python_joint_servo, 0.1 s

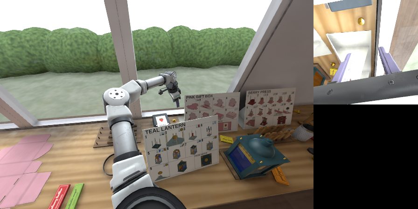R joints -22 104 99 75 65 70 -149, 840 -226 197, 5 -29 -96, 99 16 1, 53. Torso joints 671. Base. Head -7 39. Camera 255 -10 674, 77 -9 -63, -12 -99 0
arm.servo_j([-0.385, 1.819, 1.736, 1.316, 1.139, 1.214, -2.595])
arm.gripper.move(0.053)
torso.move(0.671)
base.move(0.000, 0.000, 0.000)
head.move(-0.122, 0.679)

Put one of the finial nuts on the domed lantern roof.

arm.servo_j([-0.383, 1.784, 1.767, 1.331, 1.166, 1.170, -2.601])
arm.gripper.move(0.046)
head.move(-0.124, 0.679)
